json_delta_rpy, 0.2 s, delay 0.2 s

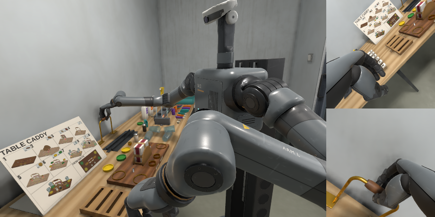R 627 -655 166, 22 -12 -97, 85 -47 25, 17, tips 17 28 124, 25 61 125, 6 62 125, -14 62 122. L 438 351 230, -1 0 -100, -71 70 0, 21, tips 16 -28 123, 25 -65 125, 6 -66 124, -13 -40 67. Base. Camera 469 607 545, -23 -94 -27, -97 25 -6

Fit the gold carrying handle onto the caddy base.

{"right": {"position": {"x": -0.5, "y": 0.9, "z": 19.1}, "grip": 0.02}}
